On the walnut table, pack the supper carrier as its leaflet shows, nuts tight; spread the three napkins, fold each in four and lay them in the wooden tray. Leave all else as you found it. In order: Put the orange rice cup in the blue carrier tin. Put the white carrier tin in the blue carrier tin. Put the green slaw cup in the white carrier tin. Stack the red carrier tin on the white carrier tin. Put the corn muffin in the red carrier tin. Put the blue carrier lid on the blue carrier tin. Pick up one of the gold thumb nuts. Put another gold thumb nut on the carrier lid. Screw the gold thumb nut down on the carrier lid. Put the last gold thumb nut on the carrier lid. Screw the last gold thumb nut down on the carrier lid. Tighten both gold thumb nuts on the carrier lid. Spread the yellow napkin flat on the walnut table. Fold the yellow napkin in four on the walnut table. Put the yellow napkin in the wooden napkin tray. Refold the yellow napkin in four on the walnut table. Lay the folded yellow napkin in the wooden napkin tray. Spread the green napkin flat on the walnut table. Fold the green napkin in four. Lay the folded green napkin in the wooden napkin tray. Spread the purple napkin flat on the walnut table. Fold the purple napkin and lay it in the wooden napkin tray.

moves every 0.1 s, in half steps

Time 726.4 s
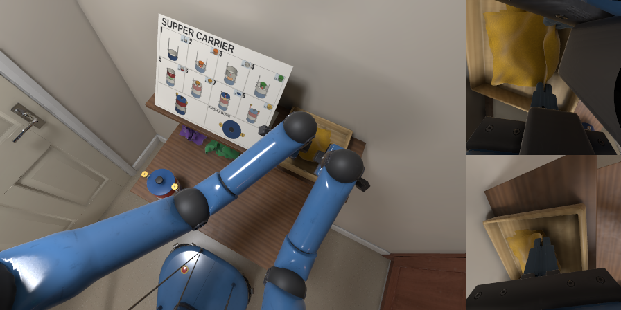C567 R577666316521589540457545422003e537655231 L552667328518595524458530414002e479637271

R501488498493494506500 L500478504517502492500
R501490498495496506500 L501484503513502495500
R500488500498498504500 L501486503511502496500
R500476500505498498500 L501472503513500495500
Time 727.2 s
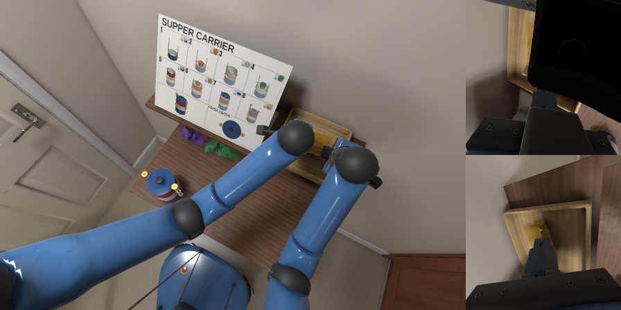C567 R577653316521585548461552424003e538654232 L552653329528585545461553425002e477642266

R501448503518500491500 L501446503518500491500
R501448503518500491500 L503448504518500491500
R501448503518500491500 L503448504517500492500
R501446503518500491500 L501448503517500492500
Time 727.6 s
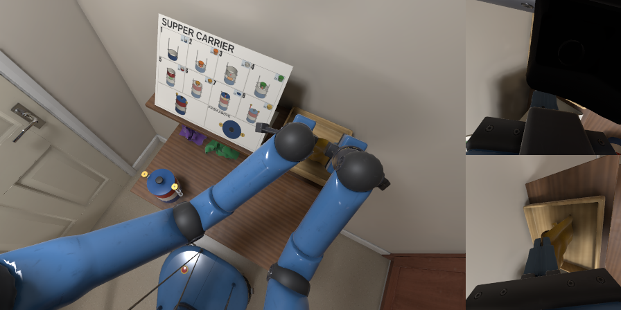C567 R578643317526577557464563431003e538654232 L553643330533577555464564432002e477643265

R501446503518500491500 L499446502518500491500
R500448500518500491500 L498448499518498491500
R499452497517500492500 L497452496515498492500
R493462488512500493500 L494460489512500493500
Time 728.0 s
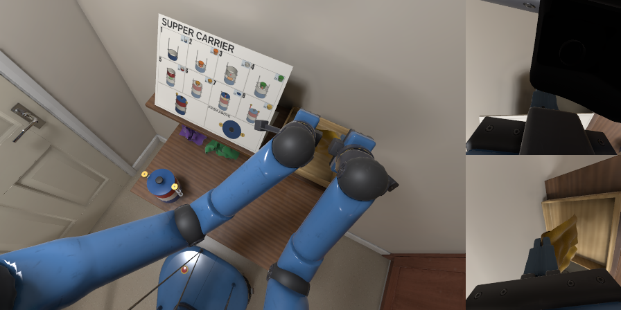C567 R578631317531567567469574440003e538654232 L553631330537567564469574440002e478643263

R486470478510500493500 L486470478511500494500
R477482465506500496500 L478484463508500497500
R471492453503500499500 L472492452
R469498448 L469498448
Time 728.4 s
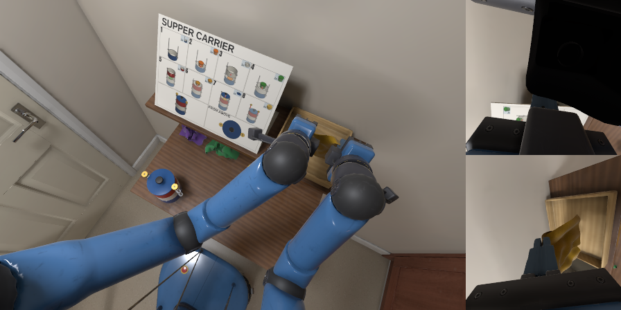C567 R573626310534561571472579445003e536657229 L548626322540561568472579446002e475648258

R468498445502500501500 L467498447501500498500
R468500445 L468500445
R467502447 L467502447
R469508452498500499500 L469508452
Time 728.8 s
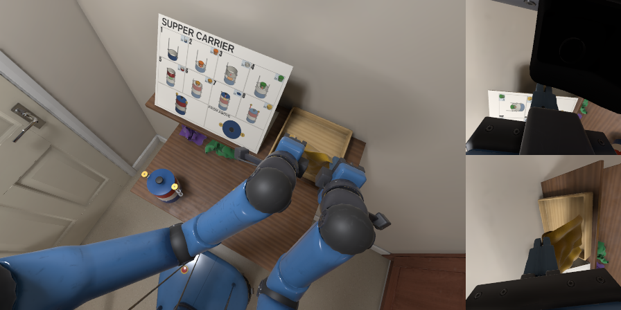C567 R566626298534561572472579446003e532661222 L541626310540561569472580446002e472653252

R470514460497500501500 L470516460499500502500
R472528471495500502500 L472530471494500504500
R474544481491500505500 L474542481491500505500
R476556491489500506500 L476554491490500507500
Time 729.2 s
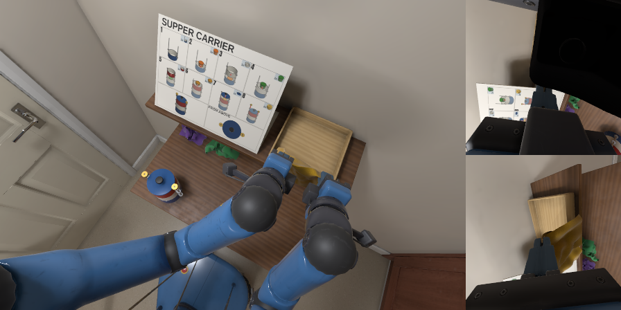C567 R560632291533564570470577443003e528665216 L535632303539564566471577443002e466658248

R475562497489500506500 L478562496489500506500
R477564498489500506500 L478566499488500507500
R478564496489500506500 L477564498488500507500
R477564498488500507500 L478564496489500506500
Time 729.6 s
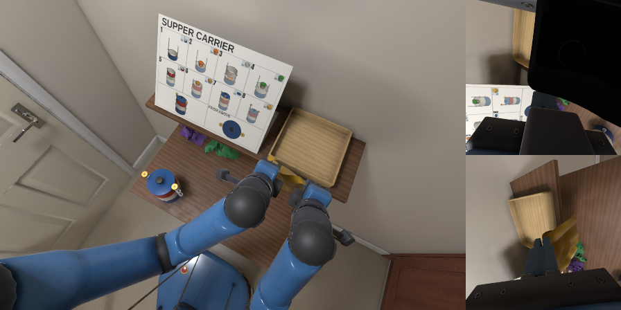C567 R555646290530571563467570437003e523669208 L530646303535571560467570437002e458662247

R475564497488500507500 L478564496489500506500
R476564495488500507500 L475564497486500507500
R478562496489500506500 L475562497486500507500
R477564498489498506500 L477564498489500506500
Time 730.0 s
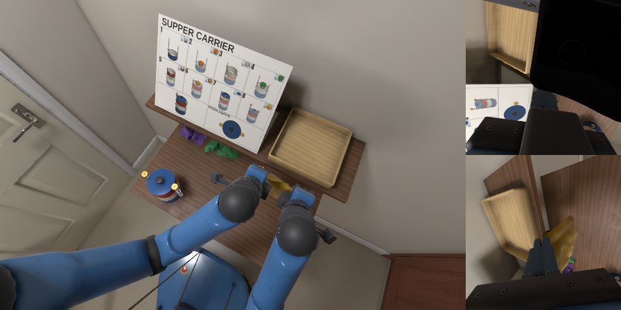C567 R550660289526578556464562431003e520671202 L525660302532578553464562430002e451666246

R477564498488498507500 L478564499489500506500
R477562498488500507500 L478562496488500507500
R477560498488500507500 L477560498488500507500
R476560500486500507500 L478560501486500507500
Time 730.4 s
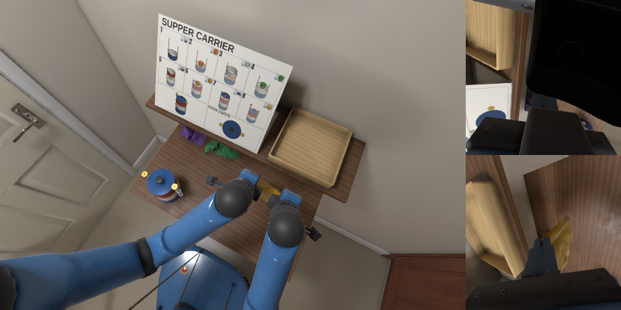C567 R545674289521585549461553425003e518672197 L520674302528584546461553425002e444668244

R477556502485500508500 L477558502485500508500
R479554503485500508500 L476556504485500508500
R478554505483500508500 L478554505483500508500
R476554504483500508500 L478554505483500508500
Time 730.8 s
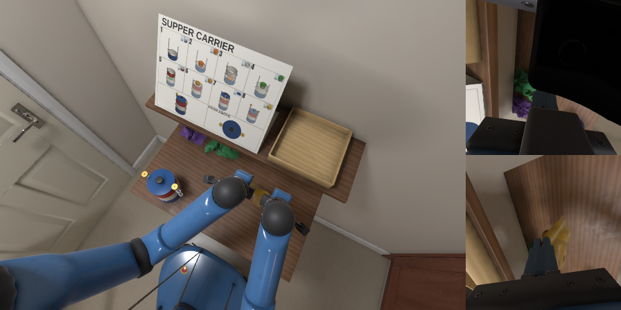C567 R540687290517591538458542419003e517671198 L515687303523591535458542419002e441669244

R476554504485500508500 L476554504485500508500
R476554504484500510500 L477554502485500508500
R477554502484500510500 L477554502482500509500
R479554503485500508500 L478554505482500509500
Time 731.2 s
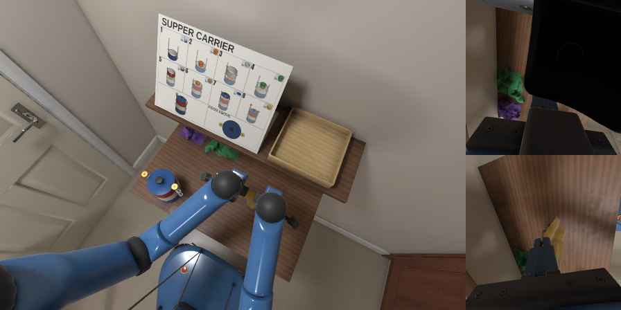C567 R534699291510596527456528415003e517671201 L510700303517596523456528415002e439669246

R478554505485500508500 L478554505485500508500
R478554505483500508500 L478554505485500508500
R476552504483500508500 L476552504485500508500
R479548503485500508500 L479546503486500507500
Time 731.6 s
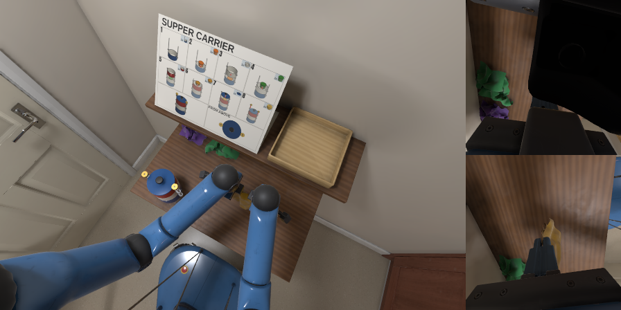C567 R530710292505599516454517413003e517670206 L505710304511599513455517412002e439669248

R483540503489500508500 L483540503489500506500
R488528501493500506500 L488528503491500505500
R492516498495500502500 L493518501
R496506500497500501500 L496508498497500501500
